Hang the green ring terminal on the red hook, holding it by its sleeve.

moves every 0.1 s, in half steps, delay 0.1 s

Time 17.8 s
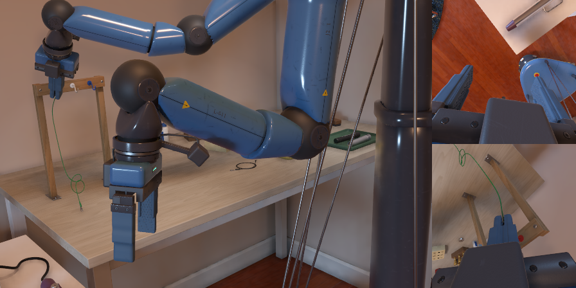C516 R391550557471586543405470495003e485514549 L466583410491599494515507599094e534554453

R498504520
R498506515
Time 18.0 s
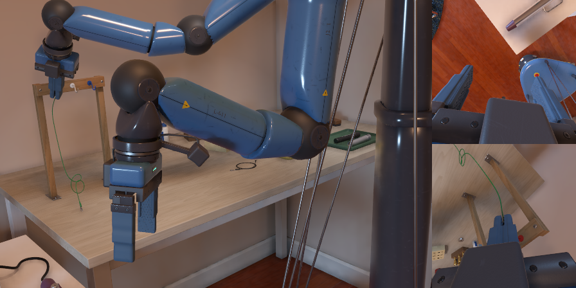C516 R391550558471586543405470495003e485515549 L466583409491599494514507599094e534554453

R497506505
R496506500
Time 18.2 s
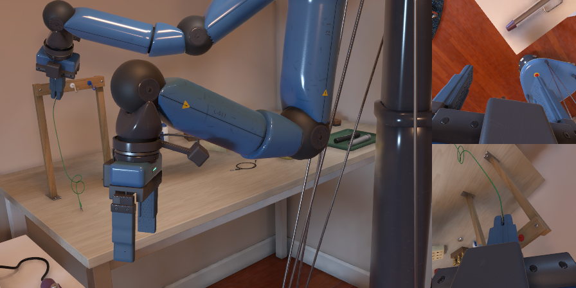C516 R391551560471586543405471495003e485515550 L466583410491599494515507599094e534554453

R497506501
R499506502
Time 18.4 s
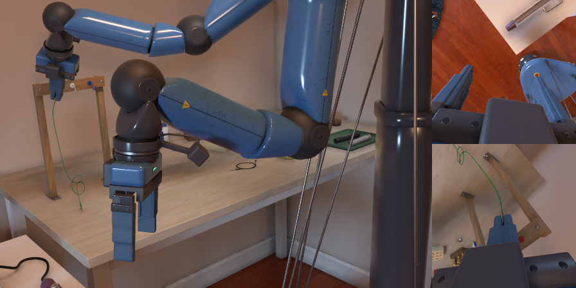C516 R390551560471586543405470495003e484514550 L466583410491599494515507599094e534554453

R498508503
R498508503
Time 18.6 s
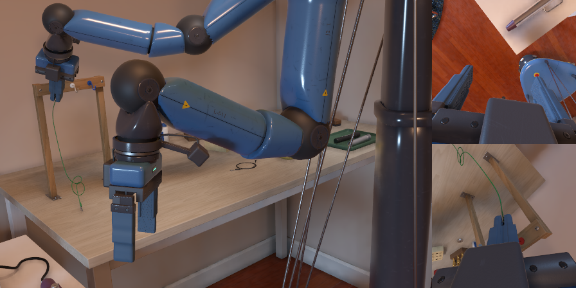C516 R390552560471586543405471495003e484514550 L466583409491599494514507599094e534554453

R498506503
R498506503
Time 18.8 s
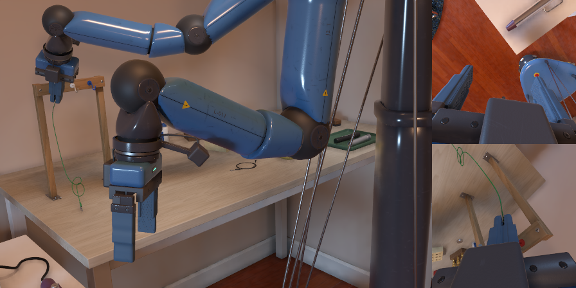C516 R390553560471586543405470495003e484514550 L466583410491599494514507599094e534554453

R495504504502498501500
R495504504512496511500
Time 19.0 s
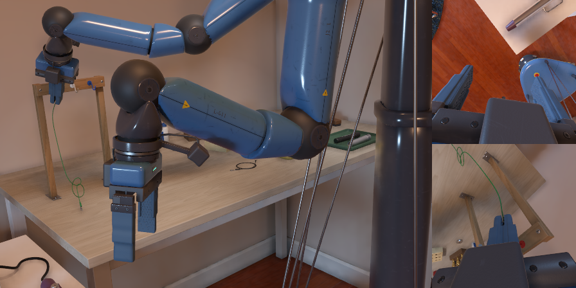C516 R389554561471586543405471495003e484514550 L466583410491599494515507599094e534554453

R497506505520496518500
R498502503515498513500
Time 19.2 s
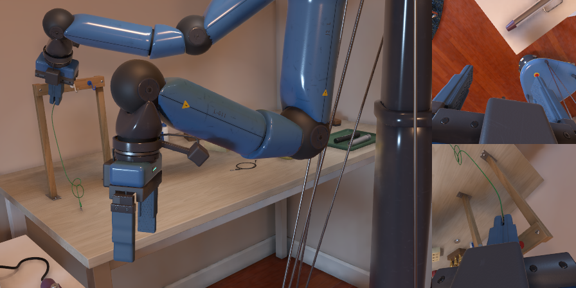C516 R389554561468583545406467492003e485516550 L466583410491599494515507599094e534554453

hold
R502500501
